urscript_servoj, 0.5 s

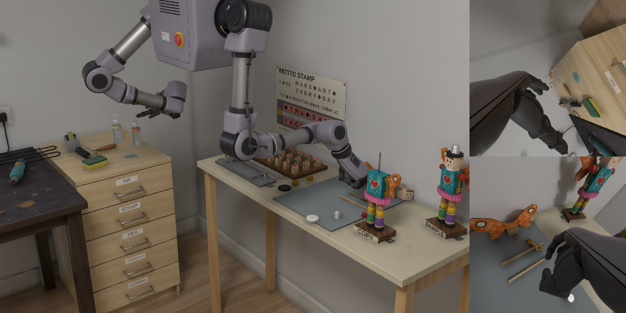R joints -15 4 104 -10 -65 68, 383 -310 889, 11 36 -93, 54 -81 -24, 7, tips 15 31 109, 22 63 110, 5 43 74, -11 40 66, -27 38 59. L joints -55 15 122 -48 -92 32, 23 484 1012, -69 59 -42, -71 -66 24, 96, tips 15 12 123, 26 -105 124, 5 -106 125, -16 -106 122, -40 -102 103. Torso joints 788. Base. Camera -839 -1442 1643, 52 77 -37, 82 -57 -3
servoj([-0.2564, 0.0618, 1.8167, -0.1695, -1.1350, 1.1806]) # right
rq_move(236) # right
set_thumb([0.015, 0.031, 0.109]) # right
set_index([0.022, 0.063, 0.110]) # right
set_middle([0.005, 0.043, 0.074]) # right
set_ring([-0.011, 0.040, 0.066]) # right
set_little([-0.027, 0.038, 0.059]) # right
servoj([-0.9618, 0.2645, 2.1344, -0.8342, -1.6074, 0.5662]) # left
rq_move(0) # left
set_thumb([0.015, 0.012, 0.123]) # left
set_index([0.026, -0.105, 0.124]) # left
set_middle([0.005, -0.106, 0.125]) # left
set_ring([-0.016, -0.106, 0.122]) # left
set_little([-0.040, -0.102, 0.103]) # left
set_torso([0.788])
set_base([0.000, 0.000, 0.0000])

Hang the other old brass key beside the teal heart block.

servoj([0.0106, -0.0643, 1.4614, -0.5746, -1.3263, 1.3463]) # right
rq_move(235) # right
set_thumb([0.015, 0.030, 0.109]) # right
set_index([0.023, 0.063, 0.110]) # right
set_middle([0.005, 0.043, 0.073]) # right
set_ring([-0.012, 0.040, 0.066]) # right
set_little([-0.027, 0.038, 0.058]) # right
servoj([-0.9620, 0.2644, 2.1351, -0.8322, -1.6083, 0.5658]) # left
